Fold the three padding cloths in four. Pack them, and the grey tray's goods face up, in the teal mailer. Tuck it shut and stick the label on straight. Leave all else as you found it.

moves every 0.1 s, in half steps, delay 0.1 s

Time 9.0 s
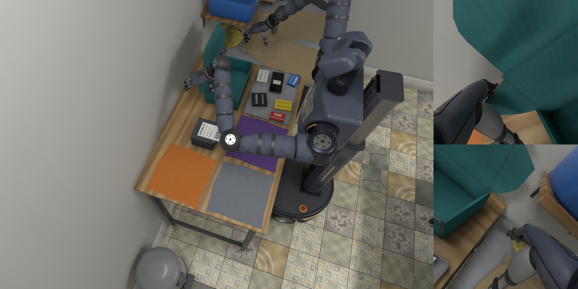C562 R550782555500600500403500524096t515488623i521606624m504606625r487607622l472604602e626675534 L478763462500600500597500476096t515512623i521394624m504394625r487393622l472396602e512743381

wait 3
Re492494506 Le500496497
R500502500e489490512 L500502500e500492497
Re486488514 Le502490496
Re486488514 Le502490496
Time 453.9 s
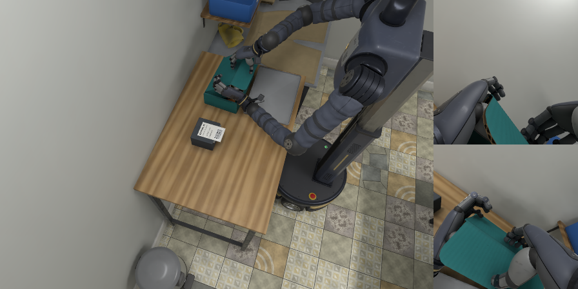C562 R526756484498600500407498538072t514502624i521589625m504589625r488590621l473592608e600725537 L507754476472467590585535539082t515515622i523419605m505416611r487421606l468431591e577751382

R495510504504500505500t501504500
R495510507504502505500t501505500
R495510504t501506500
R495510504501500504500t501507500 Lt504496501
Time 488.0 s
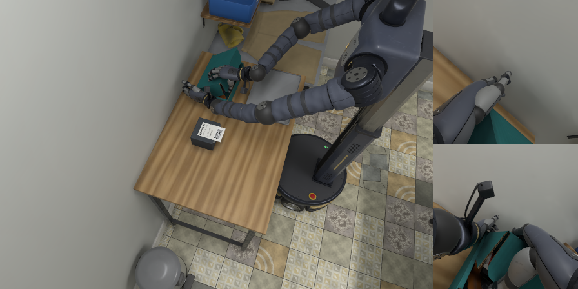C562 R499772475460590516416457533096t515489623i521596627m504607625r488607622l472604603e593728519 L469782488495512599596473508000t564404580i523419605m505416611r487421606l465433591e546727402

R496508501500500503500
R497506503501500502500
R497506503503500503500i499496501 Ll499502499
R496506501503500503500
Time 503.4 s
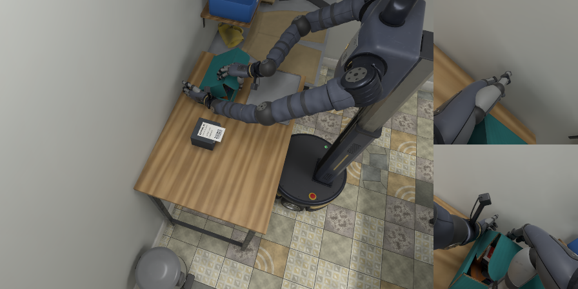C562 R512762470469594512412467533096t515491623i520596627m504606626r488607622l472604603e594727524 L470783488495513599596472509000t564404580i523419605m505416611r487421606l469432591e546727402

R509476498498500494500i500498500
R506480498498500494500i500500499
R503484500t500499500i501504499
R502490499t500497500i501510498
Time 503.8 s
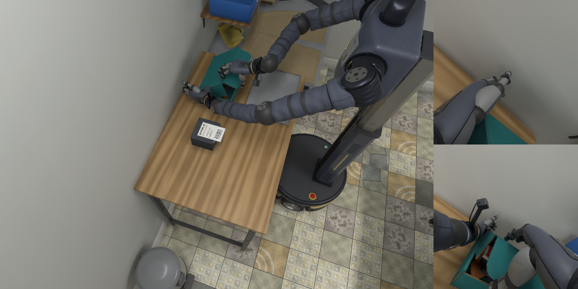C562 R514758469472596510411471534093t516492623i520595626m504606626r488607622l472604603e593725524 L470783488495513599596472509000t564404580i523419605m505416611r487421606l469432591e546727402

Rt500496500
Rt500497500i500507498
Ri500503499
hold
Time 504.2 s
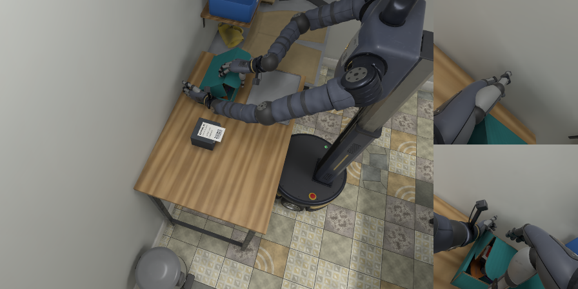C562 R514758469472596510411471534096t515488623i521606624m504606626r488607622l472604603e593725524 L470783488495513599596472509000t564404580i523419605m505416611r487421606l469432591e546727402

Rt500504501i500493501m500496499r500496500l500496502
R498500501500500497500t500511501i500485501m500489499r500488500l500490505
R496498501499500496500t500511501i500486501m500489500r500488500l500490505
R494496502t500505501i500496500m500488500r500488500
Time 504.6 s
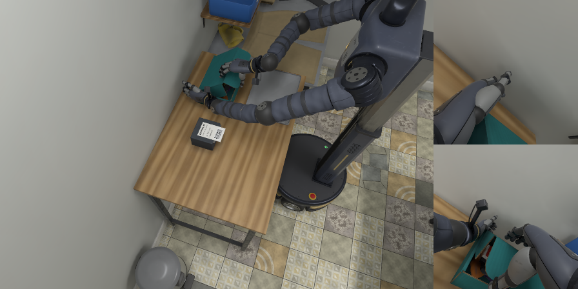C562 R513757469474596510410472534082t515497624i521592625m504595625r488595622l472593608e593725524 L470783488495513599596472509000t564404580i523419605m505416611r487421606l469432591e546727402

R494496502499500496500t499497500i500501500m500495500r500495500l500497501
R494496502498500494500t500502500i501500500m500501500r500495500l500497501
R494496502498500494500t500518501i500493500m500499500
R493496504498500494500t501531500i500486500m500496500
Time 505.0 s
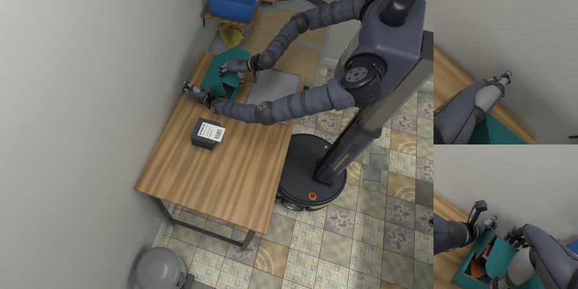C562 R512757470477597509409476534082t515496624i521592625m504593625r488590622l472590609e592724524 L470783488495513599596472509000t564404580i523419605m505416611r487421606l469432591e546727402

R493498504498500494500t502539498i499482500m500491500r500495500
R494500505498502494500t502536498
R494500505498502494500i499481500m500489500l500499500
R494502505498500494500t502534498
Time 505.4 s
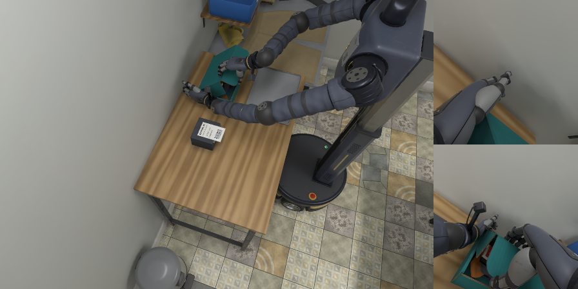C562 R511755470480598508409479535079t515499624i521592625m504593625r488591621l473589609e591723523 L470783488495513599596472509000t564404580i523419605m505416611r487421606l469432591e546727402

R494504505498500494500m500490499
Rt502533498
hold
hold
R504510505t500516501i500491501m500495500r500497500
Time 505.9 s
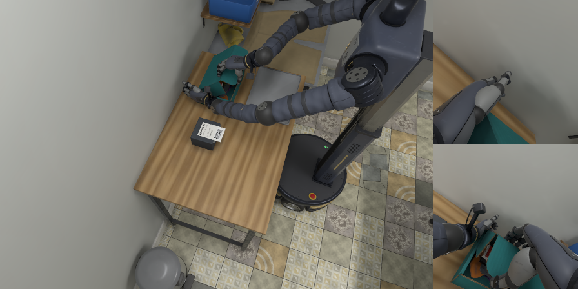C562 R511755470481598507408480534079t515499624i521592625m504593625r488591621l473589609e591722523 L470783488495513599596472509000t564404580i523419605m505416611r487421606l469432591e546727402

R508514506499500496500t500500501i500500501m500500501r500500501 L500502500
R511516507t500499500i500501500m500501500r500502500l500502500 L502502499
R511516507498500494500t500499500i500503500m500503500r500503500 L503500497
R511514504t500498500i500504500m500504500r500504500l500504499 L503500497
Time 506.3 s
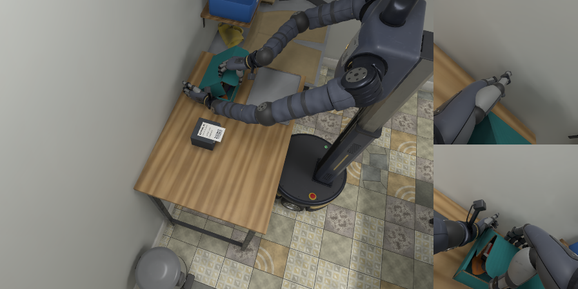C562 R513757471483598506408482534086t516495624i521596625m504596625r488594622l472591609e592724525 L470783487495513599596472509000t564404580i523419605m505416611r487421606l469432591e546727401

R511512501499498496500t499494499i500509499m500508500r500510500l500509496
R512512498t499493499i499507499m500509500r500510500 L504500499500498500500
R510512497t499497500m500508500l500507496
R510510497499500498500i500501500m500505500l499506497 L503500497
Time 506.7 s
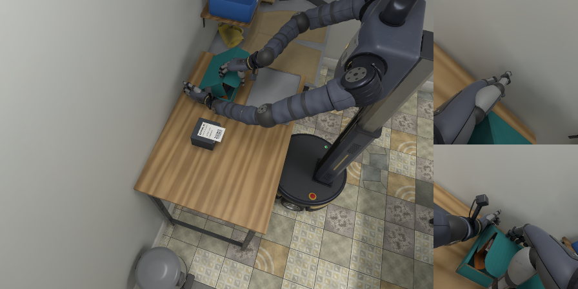C562 R515760470485599506407483533096t515489623i521604624m504606625r488604622l473598605e593725525 L471783487494513599596472509000t564404580i523419605m505416611r487421606l469432591e547728399

R509510498m500501500 L503500497
R509512498m500498500
R507512496500500497500m500497500 L503500497
R507512496i500498501e498498501
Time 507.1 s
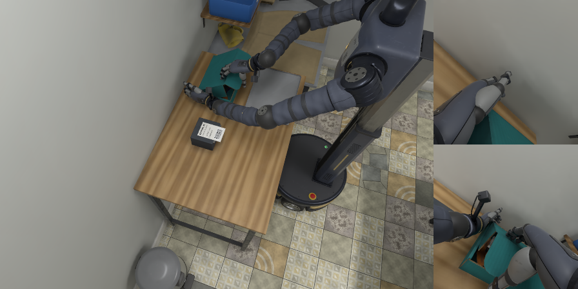C562 R517762470486599505407485533096t515490624i521604625m504605625r488604622l472603603e594726525 L471783487494513599596472510000t564404580i523419605m505416611r487421606l469432591e547729398

R507512496m500498500 L503500497
R507512496499500498500 L503500497502500499500
R506510498 L503500497
R504506499
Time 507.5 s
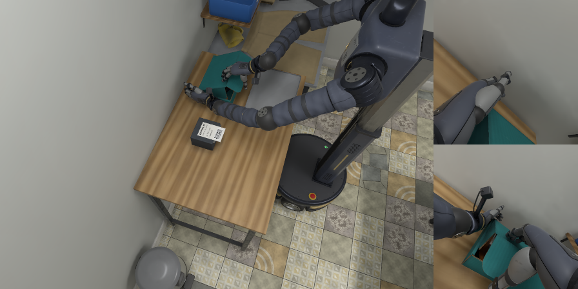C562 R518764469486599505407486533096t515490624i521603625m504604625r488604622l472603603e594727525 L472783486494512599595472509000t564404580i523419605m505416611r487421606l469432591e547729397

hold
hold
hold
R502498499500500497500
R502494499498498494500
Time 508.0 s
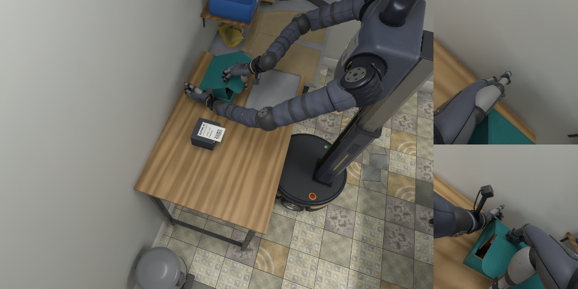C562 R519764469488599505407487533096t515490624i521603625m504604625r488604622l472603603e594727525 L472783486494512599595472509000t564404580i523419605m505416611r487421606l469432591e547729397

R502492499496498493500
R503492500498498494500
Ri500501500
hold
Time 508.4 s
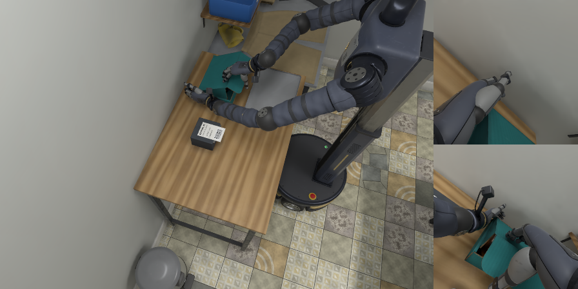C562 R519763469491600503406490532096t515490624i521603625m504604625r488604622l472603603e594726525 L472783486494512599595472509000t564404580i523419605m505416611r487421606l469432591e547729397

hold
Rt502511501
Rt503517502
Rt503517501
Rt503516499
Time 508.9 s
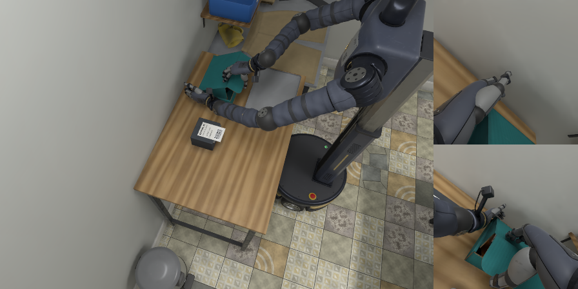C562 R519763469491600503406490532081t518508625i521603625m504604625r488604622l472603603e594726525 L472783486494512599595472509000t564404580i523419605m505416611r487421606l469432591e547729397

Rt502511499
hold
hold
hold
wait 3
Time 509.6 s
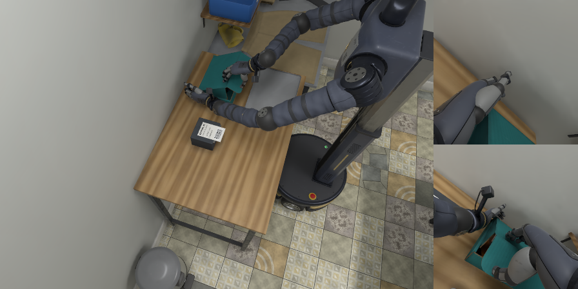C562 R519763469491600503406490532072t519516625i521603625m504604625r488604622l472603603e594726525 L472783486494512599595472509000t564404580i523419605m505416611r487421606l469432591e547729397

hold
R497500500
R494502500
R493502501i500501500
R491504502501502502500
R491504502501502504500
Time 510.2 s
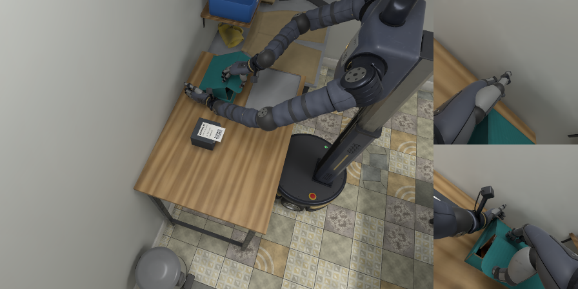C562 R517764469490599504406490533072t519516625i521603625m504604625r488604622l472603603e594726525 L472783486494512599595472509000t564404580i523419605m505416611r487421606l469432591e547729397

R493504501
R496504501501500504500
R497504500502500506500
R498504501502500506500
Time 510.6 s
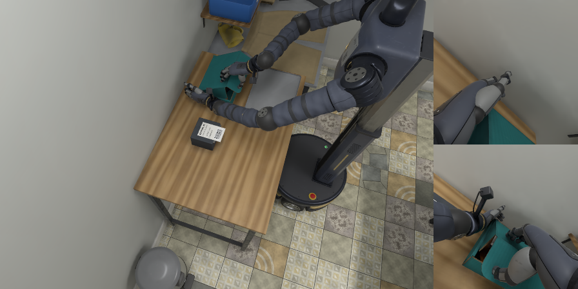C562 R516764469487599505406486533073t519516625i521604625m504604625r488604622l472603603e594726524 L472783486494512599595472509000t564404580i523419605m505416611r487421606l469432591e547729397

R498504501502500506500
R500504500502500506500
R500502500502500506500
R500502500501500507500
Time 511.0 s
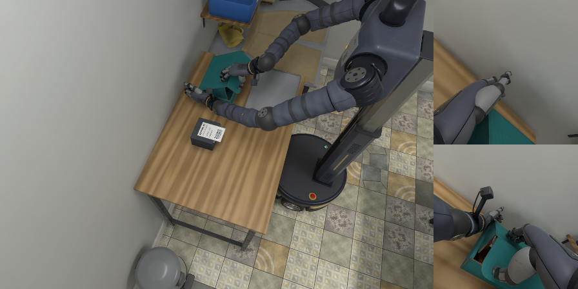C562 R516765469482598507407481532073t519516625i521604625m504604625r488604622l472603603e594727525 L472783486494512599595472509000t564404580i523419605m505416611r487421606l469432591e547729397

R498504501501500507500t499501500
R498504501502500506500
R497504503502500506500t499502500
R494504502502500506500
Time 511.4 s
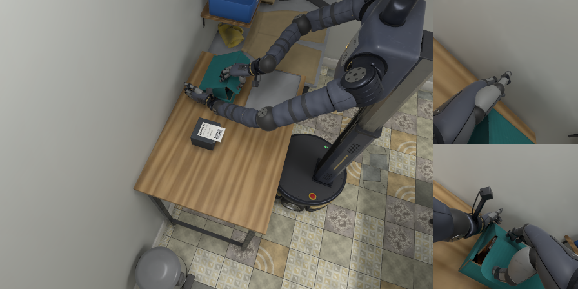C562 R515766470478597508408477532072t519517625i521604625m504604625r488604622l472603603e595728525 L472783486494512599595472509000t564404580i523419605m505416611r487421606l469432591e547729397

R493504504502500506500
R493504501502500506500
R494506502502500506500
R493506504502500506500
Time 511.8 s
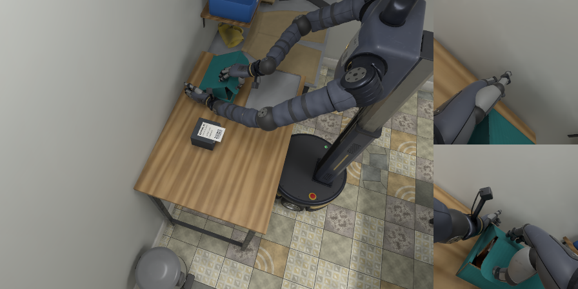C562 R514767470474596509409472531072t518517625i521604625m504604625r488604622l472603603e596729525 L472783486494512599595472509000t564404580i523419605m505416611r487421606l469432591e547729397

R491506505501500504500t500502500
R490504503501500504500
R490506503501500504500t500503500
R490506503501500504500
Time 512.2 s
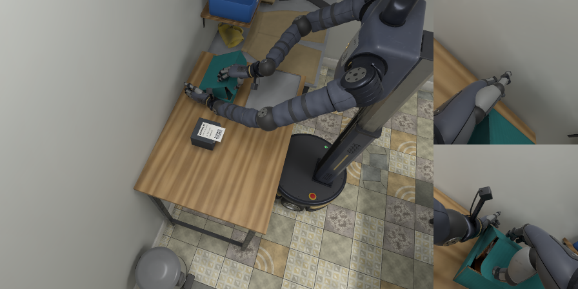C562 R512768471471595510410469531073t518516625i521604625m504604625r488604622l472603603e596729524 L472783486494512599595472509000t564404580i523419605m505416611r487421606l469432591e547729397

R493504504t500504499
hold
R498502501
hold
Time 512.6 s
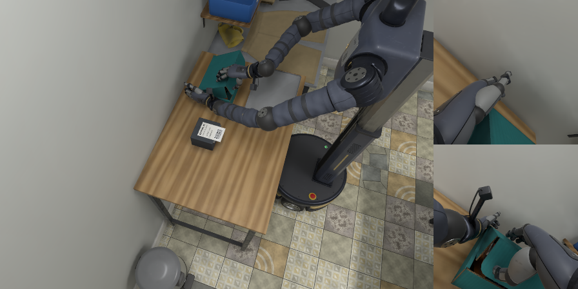C562 R511768471470595510410468531071t519518624i521604625m504604625r488604622l472603603e596729524 L472783486494512599595472509000t564404580i523419605m505416611r487421606l469431591e547729397

Rt500501500
Rt499500501
Rt499502501
R497502500
R496502501499500498500t499501500
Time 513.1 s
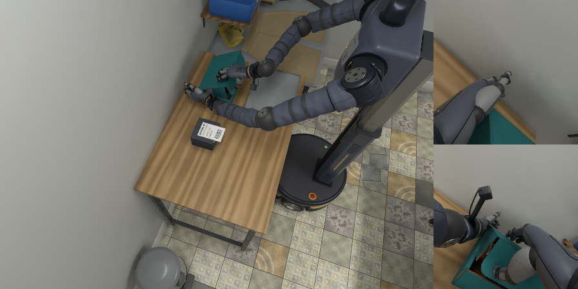C562 R511768471470595510410468531072t518517625i521604625m504604625r488604622l472603603e596729524 L472783486494512599595472509000t564404580i523419605m505416611r487421606l469431591e547729397

R494504502499500496500t499500500
R493504504499500496500t500499500
R493506504499500496500t500499499
R493506504t500501499
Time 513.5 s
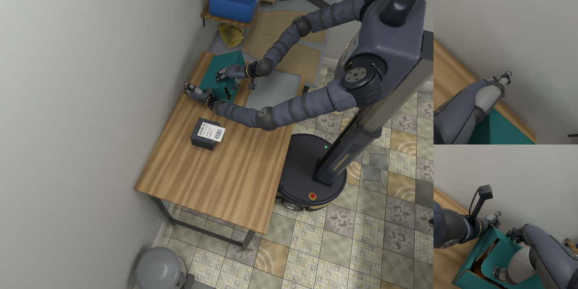C562 R510769472473596509409472532074t518515625i521604625m504604625r488604622l472603603e595729524 L472783486494512599595472509000t564404580i523419605m505416611r487421606l469431591e547729397

R490504503500500497500t500503499
R490504503499500496500t500506499
R490506503497500497500t500508499e493492501
R490506503499500498500t501509500
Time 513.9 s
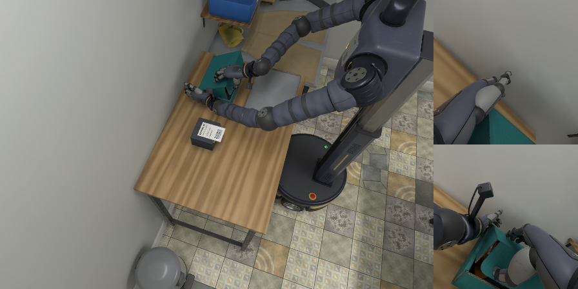C562 R508770472476597508409474532073t518516624i521604625m504604625r488604622l472603603e594728523 L472783486494512599595472509000t564404580i523419605m505416611r487421606l469431591e547729397

R491504505499500498500t501509500
R494504502t501509501
hold
Rt500503501 Ll499501500
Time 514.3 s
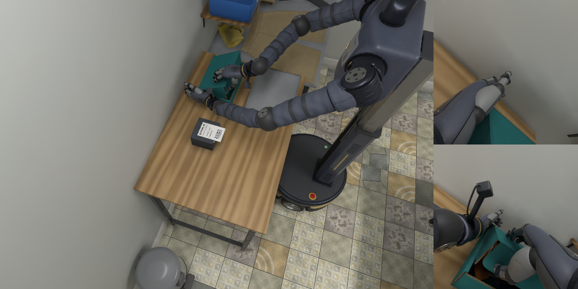C562 R507771473477597508408475532067t519522625i521604625m504604625r488604622l472603603e594727523 L472783486494512599595472509000t564404580i523419605m505416611r487421606l469431591e547729397

Rt499496500
Rt499491499
R500502500t499489498
Rt499492498
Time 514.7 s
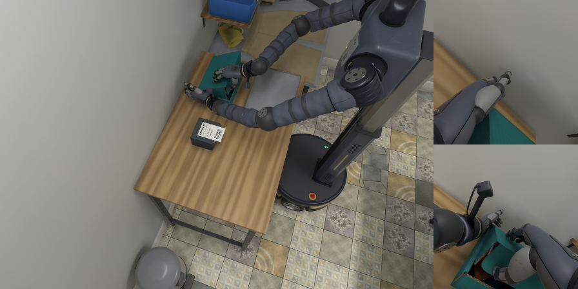C562 R507771473477597508408475532077t518512625i521604625m504604625r488604622l472603603e594727523 L472783486494512599595472509000t564404580i523419605m505416611r487421606l468431591e547729397

R503502500501500502500t499498498
R504504499503500503500t499503499
R506506500501500504500
R506508500501500504500 Ll500501500
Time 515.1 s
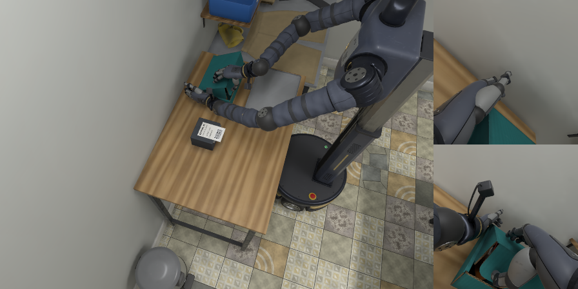C562 R507771472475596508409473532079t518510623i521604625m504604625r488604622l472603603e594728523 L472783486494512599595472509000t564404580i523419605m505416611r487421606l468431591e547729397

R506508500502500506500
R504508499502498506500
R504508499502498506500
R504508499502500506500
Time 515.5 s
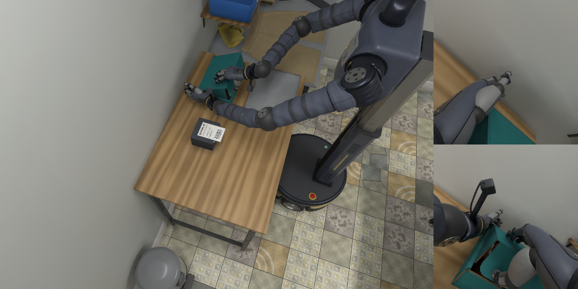C562 R509773472471595510410469531078t518511623i521604625m504604625r488604622l472603603e596729523 L472783486494512599595472509000t564404580i523419605m505416611r487421606l468431591e547729397

R506508500
R504510499501500504500
R504510499502500506500
R506510498502500506500
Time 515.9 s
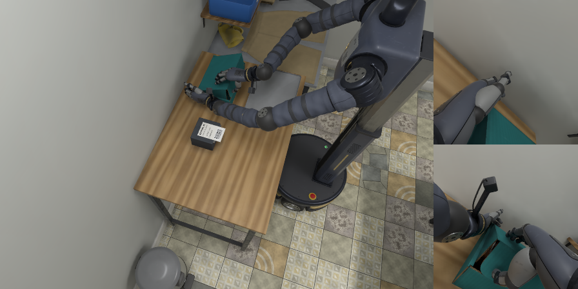C562 R509775472467594511411465530078t518512623i521604625m504605625r488604622l472603603e597731523 L472783486494512599595472509000t564404580i523419605m505416611r487421606l468431591e547729397

R507510499501500504500 Ll500501499
R507510499501500504500
R506510498
R506510498501500502500t500501499i500497501m500497501
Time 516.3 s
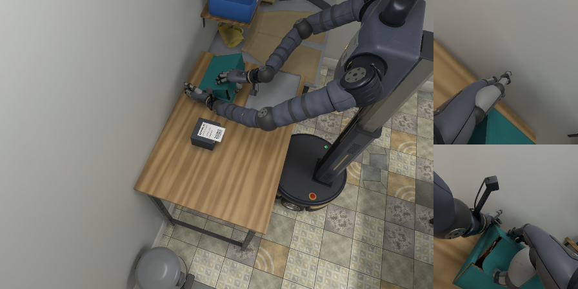C562 R510776472464592512412462530080t517512623i521606624m504607624r488605621l472603603e598732523 L472783486494512599595472509000t564404580i523419605m505416611r487421606l469432591e547729397

R504510499m500496501
Rt501501499
Ll499500500
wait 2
R503506500
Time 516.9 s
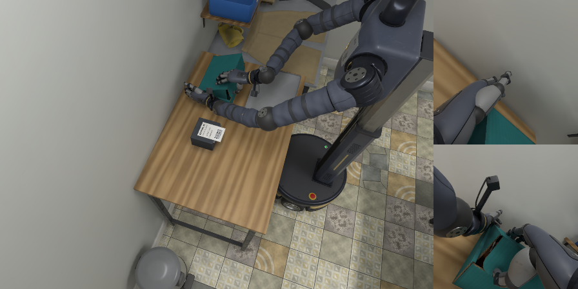C562 R510776472463592513413461529080t518512622i521607624m504607625r488605621l472603603e598732523 L472783486494512599595472509000t564404580i523419605m505416611r487421606l468431591e547729397

R503504500499500496500
R502502499
R500500500498502494500
R498496501496502493500
R497494500496500493500t500502499 Ll500501501
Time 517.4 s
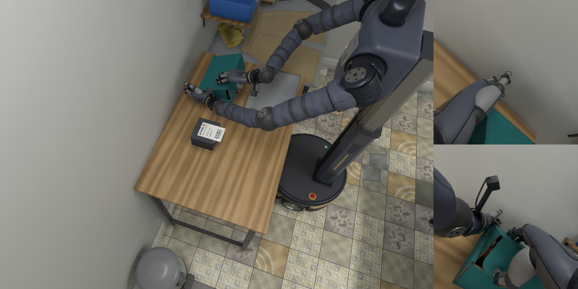C562 R510775472465593512412463530080t518512622i521606624m504607625r488605621l472603603e598732523 L472783486494512599595472509000t564404580i523419605m505416611r487421606l468431591e547729397

R496494501498500494500t500503499
R496494501498500494500
R494494502498500494500m500498500
R493496501498500494500i500499500 Ll500500499
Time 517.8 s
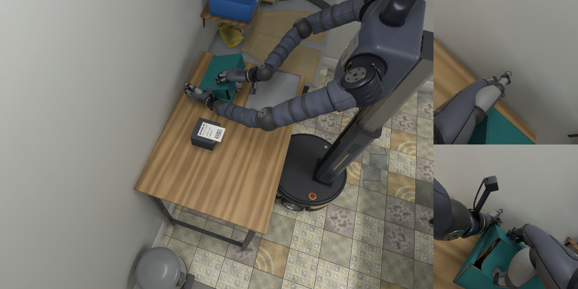C562 R510774472469595511411467531077t518513621i521605625m504605625r488605622l472603603e597731523 L472783486494512599595472509000t564404580i523419605m505416611r487421606l468432592e547729397

R493498501498502494500
R491500502498502494500
R490502503498500494500
R490502503498500494500
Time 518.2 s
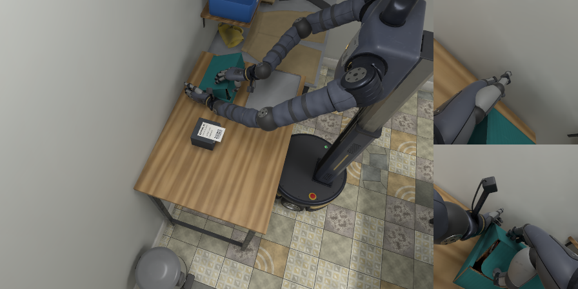C562 R508774472473596509409472532077t518513621i521604624m504604625r488605622l472603603e596730522 L472783486494512599595472509000t564404580i523419605m505416611r487421606l468431591e547729397

R490502503498500494500e492488499
R490504503498500494500 Ll500501500
R490504503498500494500
R490504503498500494500
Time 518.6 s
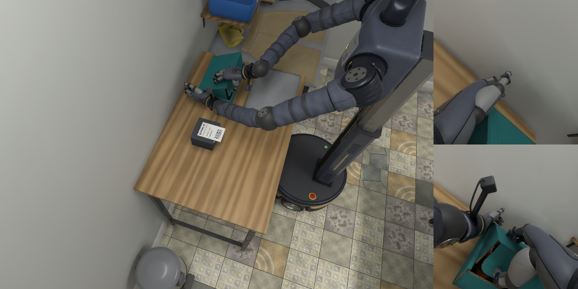C562 R507774472476597508409475532077t518513621i521605624m504605625r488605622l472603603e594728522 L472783486494512599595472509000t564404580i523419605m505416611r487421606l468431591e547729397

R490504503498500494500
R490506503498500494500
R491506505 Ll499502499
R493506504499500496500
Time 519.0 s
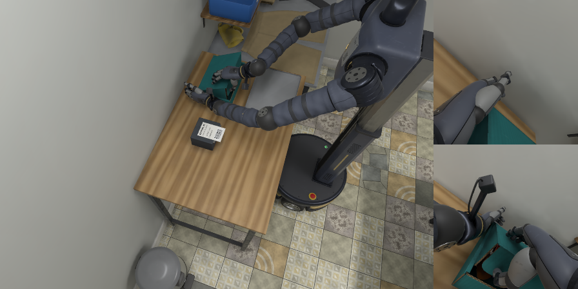C562 R505774473479598507408478532077t518513621i521605624m504604625r488605622l472603603e593727522 L472783486494512599596472509000t564404580i523419605m505416611r487421606l469431591e547729397

hold
L500502500499498498500
hold
hold
